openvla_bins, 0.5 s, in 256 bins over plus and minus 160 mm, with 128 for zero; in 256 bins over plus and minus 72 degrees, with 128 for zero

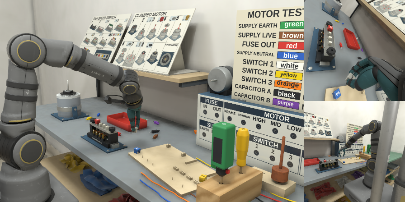R -65 99 1077, 0 97 22, 19 -22 96, 12, tips 13 27 104, 20 52 106, 6 52 105. Base. Camera 442, 0 -97 -23

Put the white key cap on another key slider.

68 107 170 128 163 136 0 128 128 128 128 128 128 128 128 128 128 128 128
